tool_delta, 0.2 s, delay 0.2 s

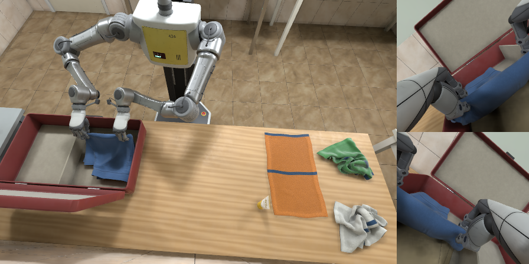R -598 977 469, -2 95 -33, -7 -33 -94, 3, tips 16 35 134, 25 54 136, 8 55 137, -11 51 132. L -399 976 457, -2 95 -32, 6 32 94, 2, tips 16 -35 134, 25 -52 135, 7 -53 136, -11 -52 132. Base. Camera 1117, 1 89 45, 100 -1 0

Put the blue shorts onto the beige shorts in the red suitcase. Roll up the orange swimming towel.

R499466521505501499497t506544477i493475487m497483490 L500534521495500500499t506456478i492523487m498515491r500500500 B500500500
